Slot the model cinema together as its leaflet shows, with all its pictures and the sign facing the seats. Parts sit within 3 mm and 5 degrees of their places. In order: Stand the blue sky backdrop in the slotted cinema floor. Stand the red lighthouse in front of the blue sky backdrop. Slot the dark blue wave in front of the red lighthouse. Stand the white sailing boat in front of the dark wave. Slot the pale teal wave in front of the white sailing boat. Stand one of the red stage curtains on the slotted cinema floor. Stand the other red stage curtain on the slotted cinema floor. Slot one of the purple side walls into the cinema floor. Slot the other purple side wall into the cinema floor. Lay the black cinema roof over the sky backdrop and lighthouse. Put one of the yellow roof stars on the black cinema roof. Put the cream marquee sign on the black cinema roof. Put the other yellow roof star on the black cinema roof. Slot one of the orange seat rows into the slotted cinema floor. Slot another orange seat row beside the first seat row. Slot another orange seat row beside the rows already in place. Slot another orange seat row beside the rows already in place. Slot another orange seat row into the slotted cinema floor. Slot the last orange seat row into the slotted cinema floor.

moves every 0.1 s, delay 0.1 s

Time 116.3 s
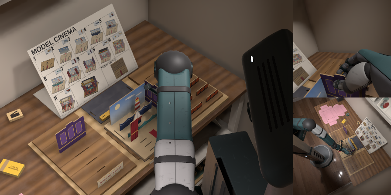C547 R506813550449564557569492572015t515532624i521562625m504562626e515705460

R500491500
R500484500
R498480501
R494480505500499501500t500499500i500501500
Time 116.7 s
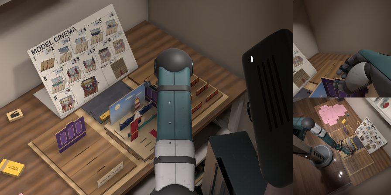C547 R506809550449564557569492572015t515532624i521561626m504562626e515702459

R484484512501499502500
R476490519501498504500
R475494519501498504500
R479496515501498503500
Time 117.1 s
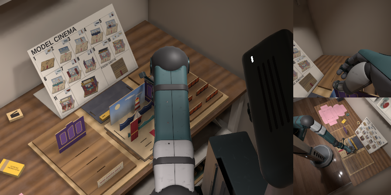C547 R498803557444561556568495573016t515531624i521562626m504562626e511700458

R488496508501499502500
R496499503
hold
R500500500
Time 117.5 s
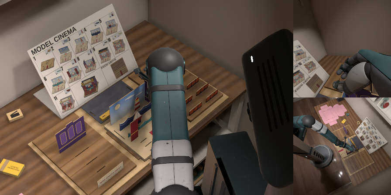C547 R495802559443560556567495574016t515531624i521562626m504562626e509701459

hold
B497500504
B490500512
B483500522
R501500500 B476499530
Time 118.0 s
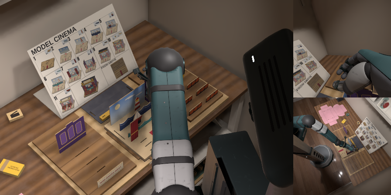C547 R492802559442560555566495575016t515531624i521562626m504562626e510701459

B469499538
B462499545
R501500500 B457498553
R500500500 B451497562
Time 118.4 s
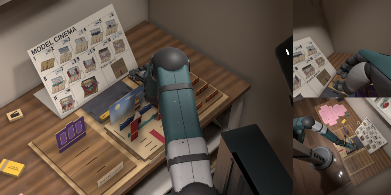C547 R485802557436560547556495582016t515531624i521562626m504562626e515701460

B447497568
B442496572
B439496578
R499500500 B436495581
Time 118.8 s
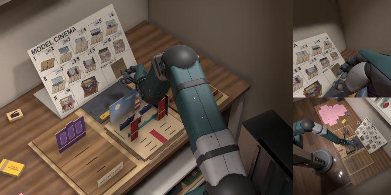C547 R472802551427560533538495592016t515531624i521562626m504562626e521701463

B435495584
B433495586
R500501500 B432495585
B433494585
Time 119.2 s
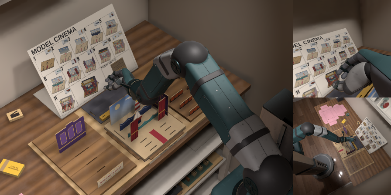C547 R459801542421560515515495599016t515531624i521562626m504562626e528701467

B434494585
B437495580
B439495575
B442496572
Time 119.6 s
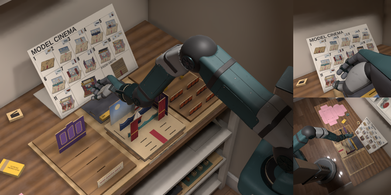C547 R449802530420560498493495600016t515531624i521562626m504562626e532701472

B446496568
R500500500 B452496561
B457497555
R500500500 B463498545
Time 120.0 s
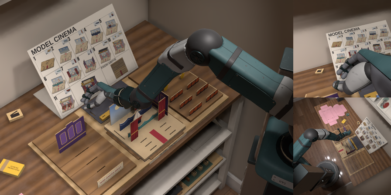C547 R443802518422560481473495596016t515531624i521562626m504562626e536701478

B469498537
B476498529
R499500499 B483499519
R500500500 B490499510
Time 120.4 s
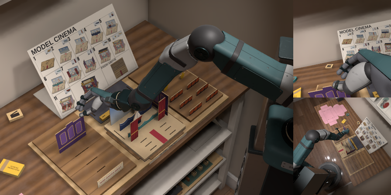C547 R440802511425560472462495592016t515531624i521562626m504562626e537701482

hold
R500499500
R500499500
hold
